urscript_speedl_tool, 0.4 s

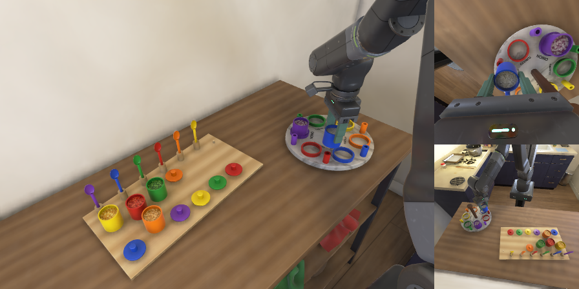R 304 514 642, 0 100 0, -7 0 100, 51. Base. Camera 631, -4 64 77, 100 7 0

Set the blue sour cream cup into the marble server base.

speedl(in_tool([-0.104, -0.001, 0.084, 0.00, 0.00, 0.00]), a=5)
rq_move(143)
set_base([0.000, 0.000, 0.000])
